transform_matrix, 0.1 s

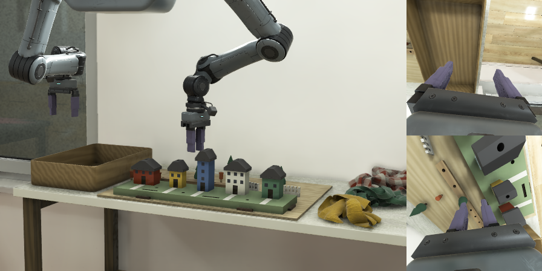R 276 -121 152, -1 0 -100, -95 32 1, 32. L 300 420 239, 0 0 -100, 11 99 0, 94. Base. Camera -1725 -988 517, 91 38 -15, 39 -92 1
right matrix: -0.320 -0.947 -0.008 0.276 -0.947 0.320 -0.002 -0.121 0.005 0.006 -1.000 0.152; gripper: 0.032
left matrix: -0.993 0.114 -0.005 0.300 0.114 0.993 -0.003 0.420 0.004 -0.003 -1.000 0.239; gripper: 0.094
base: 0.000 0.000 0.000

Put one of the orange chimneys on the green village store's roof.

right matrix: -0.465 -0.885 -0.008 0.320 -0.885 0.465 -0.001 -0.136 0.005 0.006 -1.000 0.143
left matrix: -0.993 0.114 -0.005 0.300 0.114 0.993 -0.003 0.420 0.005 -0.003 -1.000 0.239
